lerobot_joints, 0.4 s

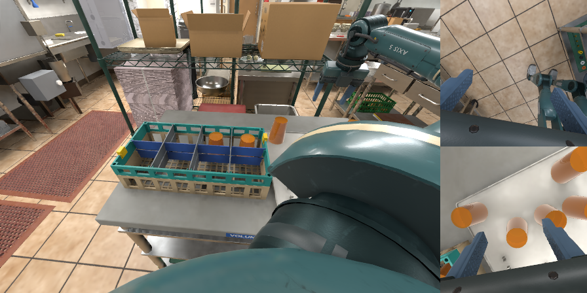R joints 70 116 -65 84 -89 87 32, 211 -719 246, 10 -20 -98, -88 -48 1, 78. L joints 109 83 -91 106 -82 107 -155, 374 433 256, 0 0 -100, 0 -100 0, 110. Torso joints 431. Base. Head -45 42. Camera 88 -59 516, 53 -52 -67, -70 -71 0
{"right_j1.pos": 69.7, "right_j2.pos": 115.8, "right_j3.pos": -64.5, "right_j4.pos": 84.0, "right_j5.pos": -89.1, "right_j6.pos": 87.3, "right_j7.pos": 31.8, "right_grip.pos": 71, "left_j1.pos": 108.9, "left_j2.pos": 82.8, "left_j3.pos": -90.5, "left_j4.pos": 106.2, "left_j5.pos": -82.3, "left_j6.pos": 106.8, "left_j7.pos": -155.4, "left_grip.pos": 100, "t1.pos": 431.1, "forward.pos": 0.0, "left.pos": 0.0, "turn_left.pos": 0.0, "pan.pos": -44.8, "tilt.pos": 41.9}

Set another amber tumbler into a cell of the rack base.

{"right_j1.pos": 69.2, "right_j2.pos": 113.5, "right_j3.pos": -64.9, "right_j4.pos": 63.7, "right_j5.pos": -90.3, "right_j6.pos": 84.8, "right_j7.pos": 18.1, "right_grip.pos": 71, "left_j1.pos": 108.8, "left_j2.pos": 82.8, "left_j3.pos": -90.6, "left_j4.pos": 106.3, "left_j5.pos": -82.4, "left_j6.pos": 106.6, "left_j7.pos": -155.3, "left_grip.pos": 100, "t1.pos": 432.5, "forward.pos": 0.0, "left.pos": -0.1, "turn_left.pos": 0.0, "pan.pos": -44.7, "tilt.pos": 41.9}
